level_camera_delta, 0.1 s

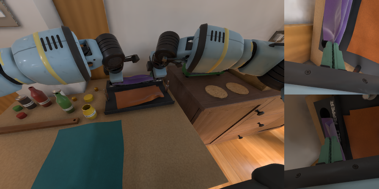R 55 265 447, -12 80 58, 17 59 -79, 2. L -120 265 411, -12 81 58, 15 59 -79, 2. Base. Head -11 43. Camera 366, 0 68 73, 100 0 0

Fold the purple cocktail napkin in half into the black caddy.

R503507483497500499504 L503506484497500499498
